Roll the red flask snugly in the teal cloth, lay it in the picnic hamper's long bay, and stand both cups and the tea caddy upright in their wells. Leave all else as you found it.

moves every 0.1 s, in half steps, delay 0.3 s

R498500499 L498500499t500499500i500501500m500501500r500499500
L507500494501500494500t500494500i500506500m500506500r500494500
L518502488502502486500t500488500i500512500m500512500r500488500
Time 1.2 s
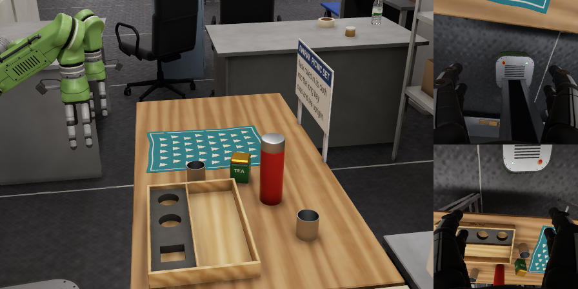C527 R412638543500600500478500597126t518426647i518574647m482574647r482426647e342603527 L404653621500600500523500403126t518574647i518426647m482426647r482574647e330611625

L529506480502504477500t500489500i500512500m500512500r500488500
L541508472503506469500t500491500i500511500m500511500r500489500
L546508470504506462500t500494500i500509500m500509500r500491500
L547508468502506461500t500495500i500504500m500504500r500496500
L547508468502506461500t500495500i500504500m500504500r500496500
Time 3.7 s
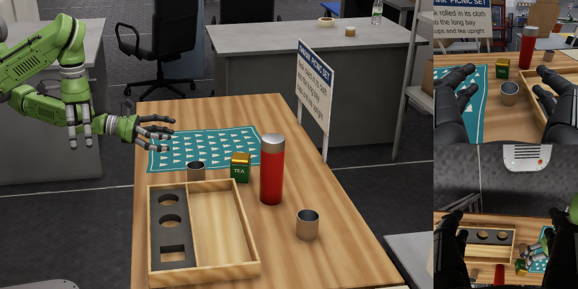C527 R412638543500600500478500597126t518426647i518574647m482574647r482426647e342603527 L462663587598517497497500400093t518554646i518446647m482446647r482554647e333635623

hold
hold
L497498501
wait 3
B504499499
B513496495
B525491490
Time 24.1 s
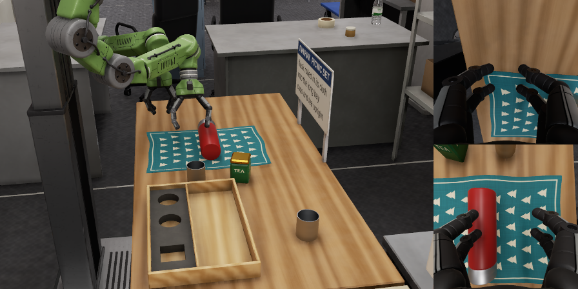C527 R475677632505591458401500489081t518451646i518548646m482550646r482450646e421618600 L445682678500600500599500511036t518526647i518474647m482474647r482526647e376626711

R481502478504500502500 L490506474
hold
hold
L499500502
hold
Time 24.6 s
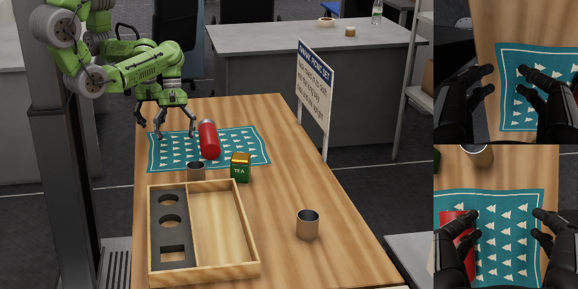C527 R464679619504594467401500489082t518451646i518548646m482550646r482451646e407619586 L439686661500600500599500511036t518526647i518474647m482474647r482526647e387629718

hold
R500502500 L501500498
R501502498
L501500498
R500500500
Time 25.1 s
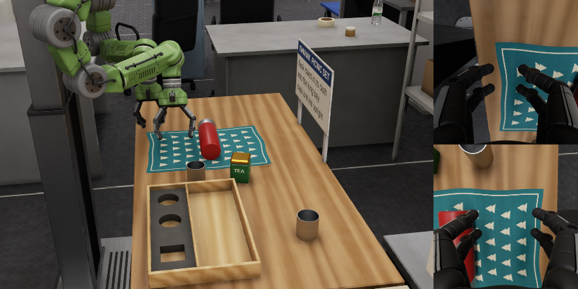C527 R464679619504594467401500489082t518451646i518548646m482550646r482451646e407619586 L439686661500600500599500511036t518526647i518474647m482474647r482526647e387629718

hold
hold
R491508496504500502500t500505500i500494500m500493500r500506500
R483516490510500502500t500511500i500488500m500488500r500512500
R474524484517500501500t500511500i500487500m500487500r500513500
R468532479522500501500t500508500i500488500m500487500r500512500
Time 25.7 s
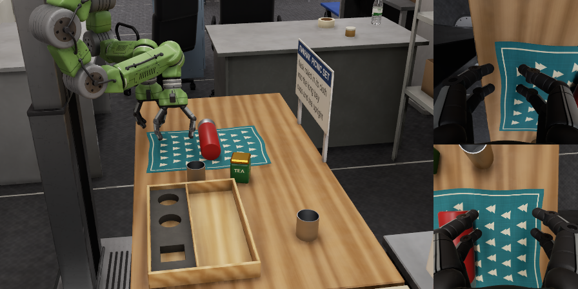C527 R464679619504594467401500489082t518451646i518548646m482550646r482451646e407619586 L439686661500600500599500511036t518526647i518474647m482474647r482526647e387629718

R464534477523500502500t500509500i500488500m500488500r500512500
R463534479523500503500t500511500i500490500m500489500r500511500 L500502500
R465534480523500503500t500510500i500495500m500496500r500505500e437502489 L509516500e500502500
R469532482521502503500t500505500i500496500m500496500r500504500e437502498 L517530501
R477526488515502500500i500496500m500496500r500504500e452502505 L520536500e501508492
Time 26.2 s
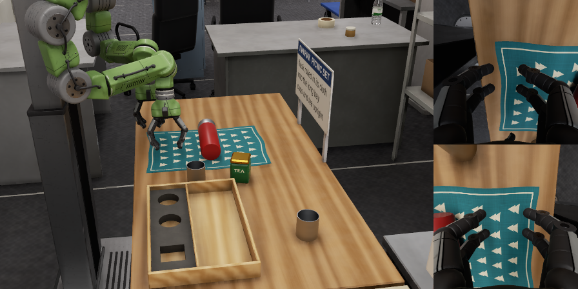C527 R457686615502598482401500489053t518464646i518533646m482533646r482466646e395619579 L439686661500600500599500511036t518526647i518474647m482474647r482526647e387629718

R484522491509500500500t500507498i500486497m500486497r500514497e471502507 L520534500
R494518495504500500500t500502500i500498500m500498500r500502500e484504506 L513526501e501502492
R495516498504500502500t500500501i500503501m500502501r500498501e491506505 L506520501e499498497
R498512499t500497501 L503516499e503498499
R500514500i500504501 L500516500e502500501
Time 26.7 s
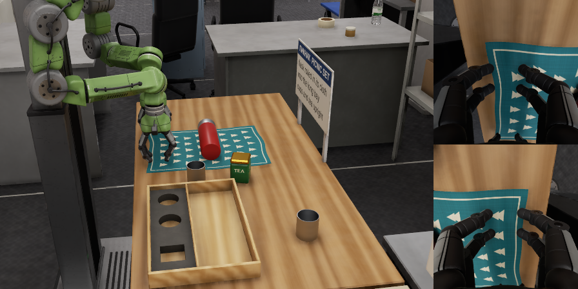C527 R449694612500600498401500489033t518474646i518523646m482524646r482476646e382619579 L442693661500600500599500511036t518526647i518474647m482474647r482526647e388631715

R500514500 L500514500e500502500
R500510500 L500512500
R498506499r500499500 L500508500
R498506499500500500500
Lt500500499
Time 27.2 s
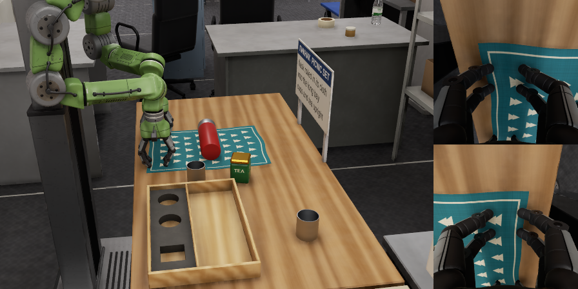C527 R449698611499600500401499489036t518474646i518526647m482525647r482475647e381621580 L443698661500600500599500511036t518526647i518474647m482474647r482526647e388631714

Rm500501500
Rt500502500i500498500m500498500r500502500 Lt500496500i500502501m500502501r500497500
Rt500505500i500495500m500495500r500505500 Li500504500m500504500r500495500
Rm500496500 Lt500496500
Rt500505500m500496500 L501506503t500495500i500505500m500505500r500495500
Rt500505500i500496500m500496500r500504500 Lt500495500r500495500
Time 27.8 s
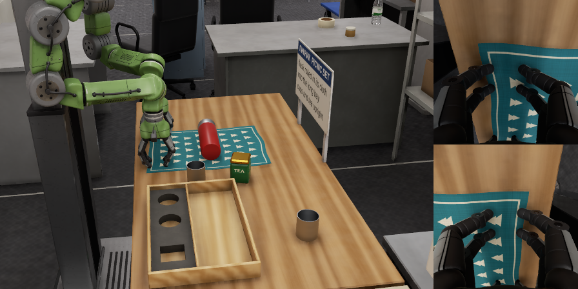C527 R449699611500600500401500489035t518474646i518525646m482525646r482474646e381621580 L443699661500600500599500511035t518526646i518474646m482475646r482526647e388631714

Ri500496500r500504500 Lt500495500i500504500m500504500r500495500
Rt500505500m500496500r500504500 Lt500495500i500504500m500504500r500495500
R498506499t500504500i500496500m500496500r500504500 Lt500495500m500504501r500495500
Rt500504500r500504500 Lt500495500i500503501m500504501r500495500
Rt500504501i500497501m500497501r500504501 L497506501502500501500t500495500i500503501m500504501r500495500
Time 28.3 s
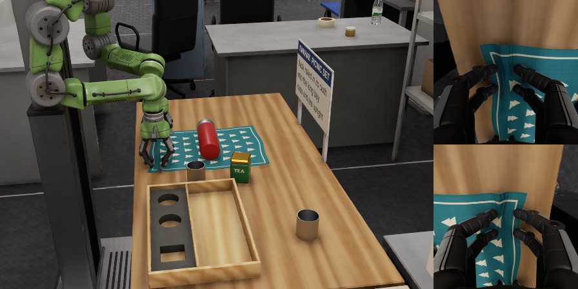C527 R449699611500600500401500489022t518481646i518519646m482519646r482480646e381621580 L444699661500600499599500511022t518519647i518480646m482480646r482520647e388631714

Rt500504501i500497501m500497501r500504501 Lt500495500i500504500m500504500r500495500
Rt500504500i500497500m500496500r500504500 Lt500495500i500504500m500504500r500495500
Rt500506500i500495500m500495500r500505500 Lt500495500i500504500m500504500r500495500
Rt500506500m500495500r500505500 Lt500495500i500504500m500504500r500495500
Ri500496500r500505500 Lt500495500i500504500m500504500r500495500
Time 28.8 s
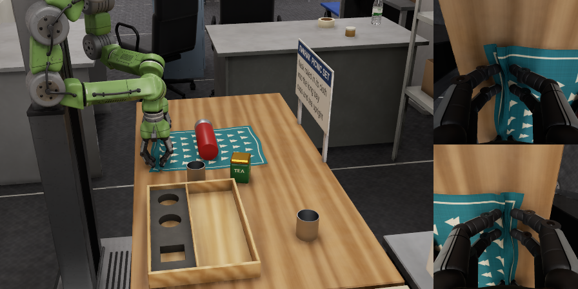C527 R449698611500600500401500489011t518487647i518515646m482514646r482485647e381621580 L443698661500600500599500511010t518511647i518485646m482487646r482514647e388631714

Rt500505500i500496500m500496500r500505500 Lt500495500i500504500r500495500
Rt500505500i500496500m500496500r500505500 Lt500495500i500504500m500504500r500495500
Rt500501500i500495500m500496500r500505500 Lt500499499i500505500m500505500r500499499
Ri500499500m500495500r500506500 Lt500498499i500502500m500501500r500497499
Rm500494499r500507499 Lt500487493i500516492m500516492r500482491
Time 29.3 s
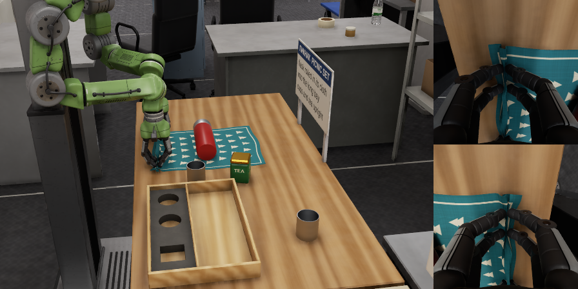C527 R449698611500600500401500489000t518494647i518510646m482509646r482491646e381621580 L444698661501600500599499511000t518506647i518489646m482490646r482509647e388631714

Rt500503499i500498499m500498499r500503499 Lt500476487i500529483m500529483r500468482
Rt500513494i500483492m500483491r500517491 Lt500470481i500538474m500538474r500459472
Rt500522487i500469482m500470481r500531480
Rt500529481i500460473m500460472r500540471 Lr500461473
Rm500461472
hold
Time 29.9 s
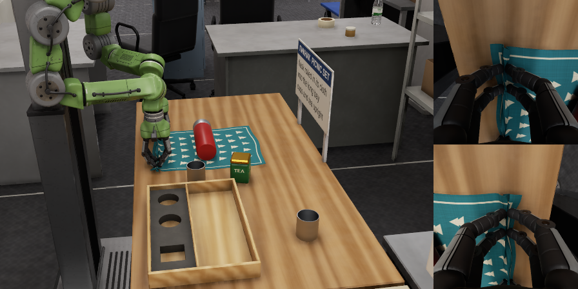C527 R449698611500600500401500489000t518494647i518510647m482508647r482493648e381621580 L444698661501600500599499511000t518505647i518490647m482492646r482508647e388631714

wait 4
R509490500 L509490504
R522472501 L522472505
R536458503 L535456505
R544454504i500463474 L542454503
R555456505 L552456506
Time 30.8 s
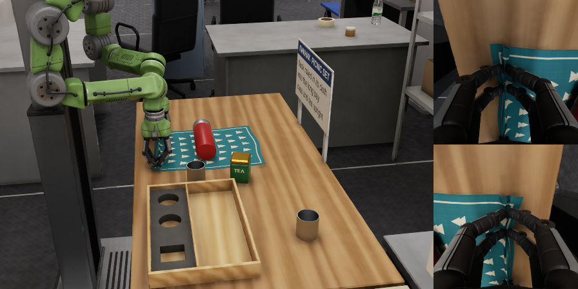C527 R450697611500600500401500489000t518497646i518508646m482507647r482493647e381621580 L445697661500600500599500511000t518505647i518490647m482492646r482507647e388631713

R563460506 L560460507
R567464506 L565464507
R569466507 L567468506
R569470507 L569470507
R569474507 L568472509
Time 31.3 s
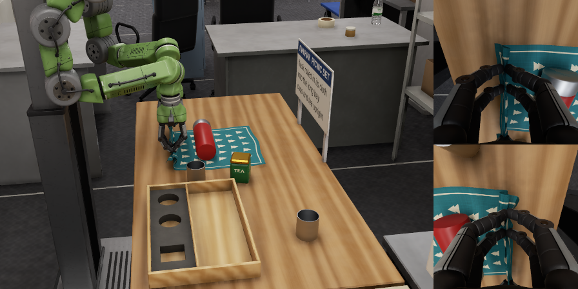C527 R462686613500600500401500489000t518498645i518507646m482507647r482493647e390624587 L457686662500600500599500511000t518505647i518490647m482492646r482507647e393632705

R569482507 L567480508
R567490508 L565490507
R560498507 L560500507
R555506505 L557506505
R547510503 L546510505
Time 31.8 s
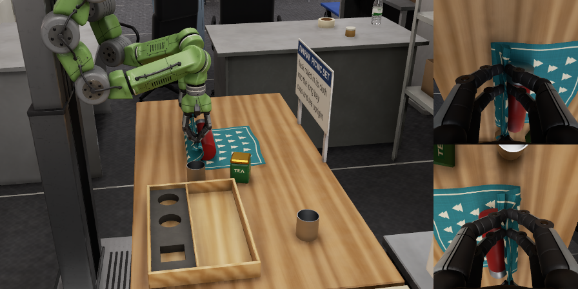C527 R484678615499600500401499489000t518498645i518507646m482507647r482493647e409626594 L478678665500600500599500511000t518505647i518490647m482492646r482507647e407631695

R538512504 L535512505
R529512504 L529512504
R525510502t501525484 L525510502
R514504502 L514506502
hold
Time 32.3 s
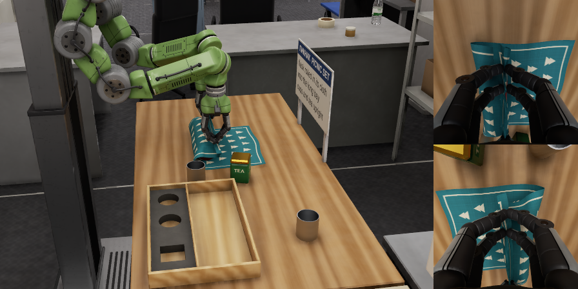C527 R497681616499600500401499489000t518498645i518507646m482507647r482494647e423627598 L491681666499600500599501511000t518505647i518490647m482492646r482507647e419631691

R497500501
hold
hold
hold
hold
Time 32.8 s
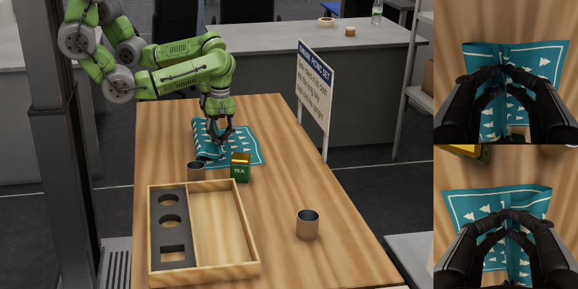C527 R500682617499600500401499489000t518498646i518507646m482507647r482494647e426627599 L494682666500600500599500511000t518505647i518490647m482492646r482507647e422631690

R497498501 L497498501
hold
hold
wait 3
R500496500t500519487i500469479m500467478r500533477 L500496500t500476485i500534479m500531480r500467478
R500492500t500495498i500495495m500494494r500506494 L500494500t500498496i500511493m500509494r500490493
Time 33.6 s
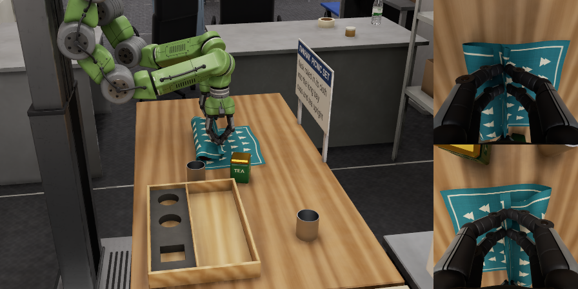C527 R500682617499600500401499489000t518498646i518507646m482507647r482494647e426627599 L494682666500600500599500511000t518505647i518490647m482492646r482507647e422631691

R500492500t500467502i500528501m500528500r500472500 L500492500t500523500i500482500m500480501r500521500
R500492500t500461502i500541501m500540500r500459500 L500492500t500529500i500470500m500469501r500532500
R502492501t500468502m500543500r500457500 L500492500t500532500i500465501m500465501r500536500
R499490502t500480499m500524499r500475499 L500490504t500519499i500480500m500480500r500521500
R491478505m500509499r500491499 L496476514t500508500i500493500m500493500r500507500
R479468513r500499500 L490462528
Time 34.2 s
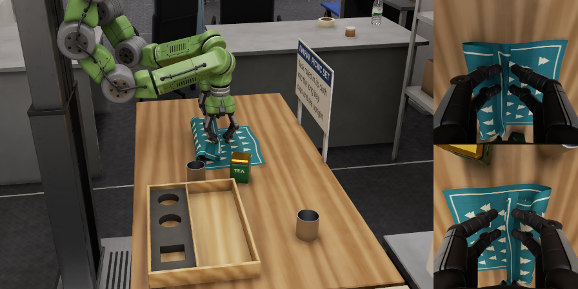C527 R500680617499600500401499489037t518472648i518525647m482525647r482475647e426627599 L494680666500600500599500511027t518522647i518479646m482479646r482520646e422631690

R450478528 L481466562
R425492545 L475480592t500499500m500501500r500499500
R414502551 L472486603
R414506551 L472488602
R416506552 L477490582
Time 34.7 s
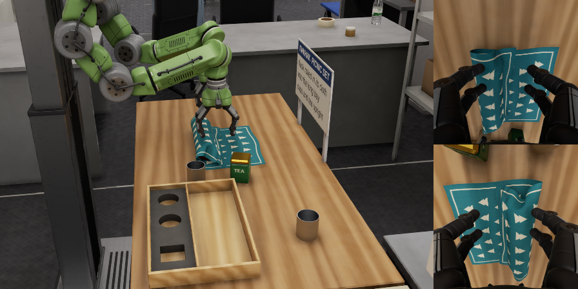C527 R496675620500600500401500489079t518453647i518547647m482549646r482452646e423626598 L493674674500600500599500511064t518540647i518460647m482460647r482540647e420629692

R417510549 L485494559
R422528542 L491498531
R431546533
R451552517
R470550504
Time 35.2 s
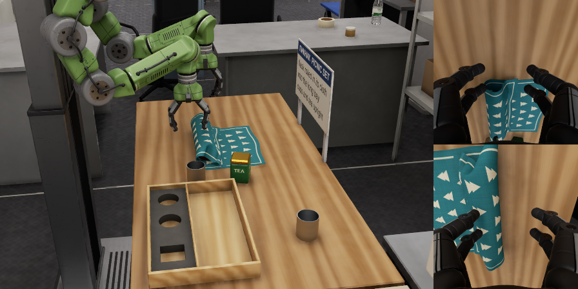C527 R472677634500600499401500489079t518453647i518547646m482549646r482452646e410627591 L486671697500600499599500511063t518539647i518460647m482460647r482540647e412628695

R487530501 L500498500
hold
hold
hold
R513500499501498498500
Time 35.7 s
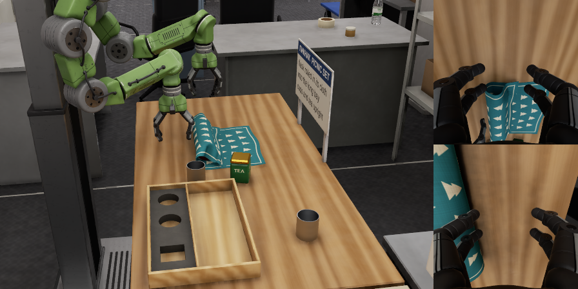C527 R461688638500600499401500490079t518453647i518547646m482549646r482452646e406629585 L486671698500600500599500511063t518539647i518460647m482460647r482540647e411628695

R529500500
R532494501
R531486503
R538482504
R546480505
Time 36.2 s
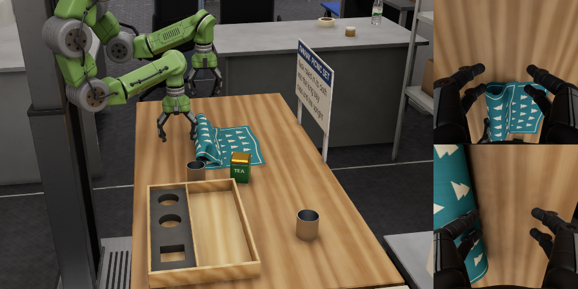C527 R465688638500600500401500489079t518453647i518547646m482549646r482452646e407629587 L486671698500600500599500511063t518539647i518460647m482460647r482540647e412628695

R558480506t500499500
R567484508
R573490508
R576500507
R574510506
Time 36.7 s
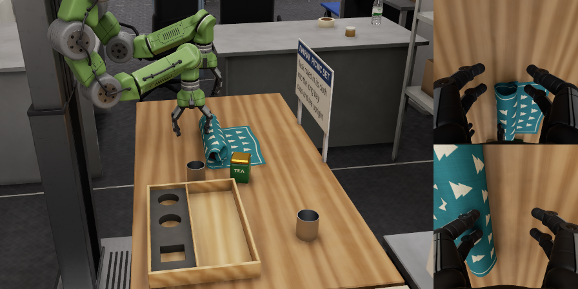C527 R478683640500600500401500489078t518453646i518547646m482549646r482453646e414629594 L486671698500600500599500511063t518539647i518460647m482460647r482540647e412628695

R570518505t500499500r500499501
R561522505
R549524504
R536522503
R530516502r500501500
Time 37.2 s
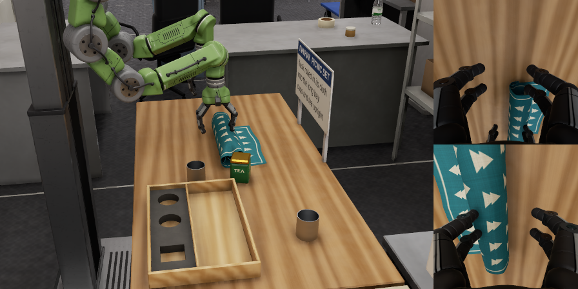C527 R499683642501600500401501489081t518451646i518547646m482549646r482451646e430629604 L486671698500600500599500511063t518539647i518460647m482460647r482540647e412628695

R531520503
R533526504t500501500
R530510502501500498500
R525490502502500496500m500498501
R528478501501500494500
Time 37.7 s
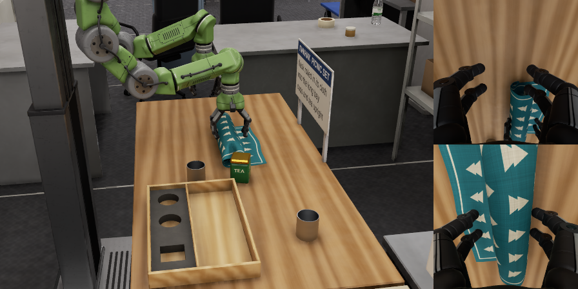C527 R509689643500600500401500489080t518451646i518547646m482549646r482452647e440628608 L486671698500600500599500511063t518539647i518460647m482460647r482540647e411628695

R534474502501500494500
R546470505501500494500m500499500
R554472506501500494500
R563476506
R569482507500500496500
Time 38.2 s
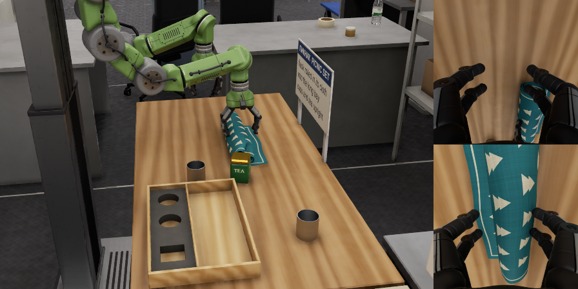C527 R518687644503600500401503489080t518452646i518548646m482548647r482452647e446626611 L486671698500600500599500511063t518539647i518460647m482460647r482540647e411628695

R574488506501500494500
R574496506501500494500
R570506505501500494500
R564512504501500494500
R553516504501500492500
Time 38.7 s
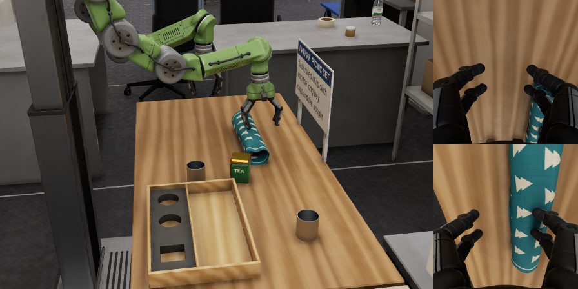C527 R538681647507600501401507489080t518452646i518548646m482549646r482452647e461619615 L486671698500600500599500511063t518539647i518460647m482460647r482540647e411628695

R546516505501500492500
R535510505501500492500
R525508502
R513504501
hold
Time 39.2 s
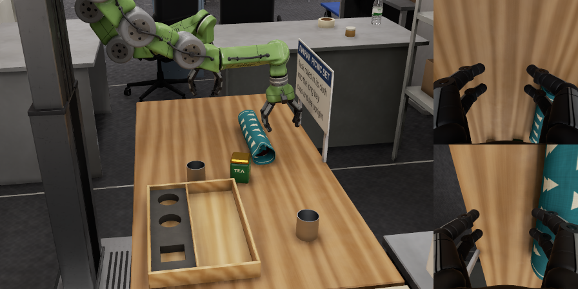C527 R554684649511599501401511489080t518452646i518548646m482548647r482452647e475609620 L486671698500600500599500511063t518539647i518460647m482460647r482540647e411628695

R496500498501500498500e500498500 Le506512501
Re500494500
hold
R498498499
hold
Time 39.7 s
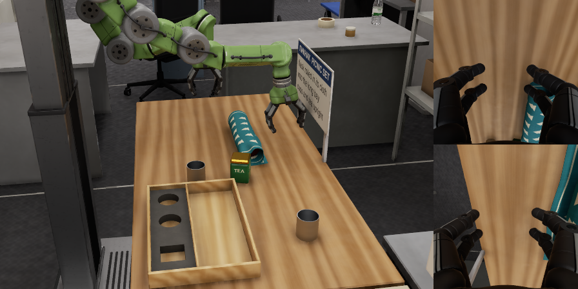C527 R557685649513599502402513489080t518452646i518548646m482548647r482452647e478606620 L486671698500600500599500511063t518539647i518460647m482460647r482540647e411629695

hold
hold
hold
hold
hold
